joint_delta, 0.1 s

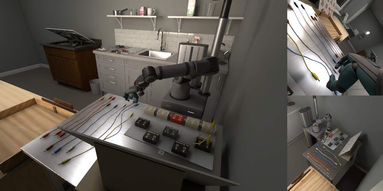R joints -52 60 -92 108 32 56 39, 424 -189 193, -12 -2 -99, 7 -100 1, 11, tips 14 23 90, 14 56 91, 5 37 62. Torso joints 548. Base. Camera 1004 188 621, -78 -40 -49, -47 88 1

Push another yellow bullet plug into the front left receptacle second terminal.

R602571570340399666472500t500500500i500500499m500500500 B500500500
